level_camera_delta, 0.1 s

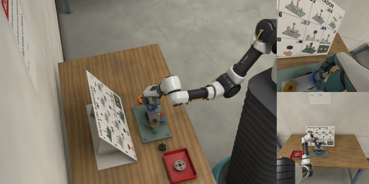R -13 1418 1181, 0 100 2, -86 -2 52, 18, tips 14 30 124, 24 63 125, 6 62 125, -10 43 56, -22 41 51. Base. Camera 1562, -4 74 67, 100 5 0

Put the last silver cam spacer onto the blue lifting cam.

R501501500500500500498t500500500i500501501m500501500r500499500l500500500 B500500500
